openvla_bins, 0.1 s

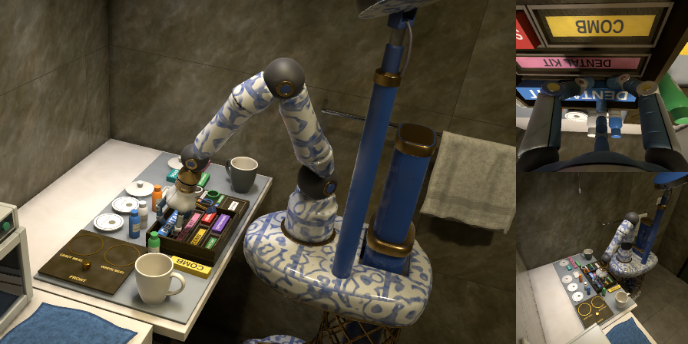R -245 155 1566, -32 77 55, -71 19 -68, 29, tips 0 -21 145, 17 7 143, -25 13 147. Base. Camera 1798, 11 -87 -48

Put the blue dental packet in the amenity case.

128 128 128 128 128 128 55 128 127 128 129 128 128 126 129 129 128 128 128
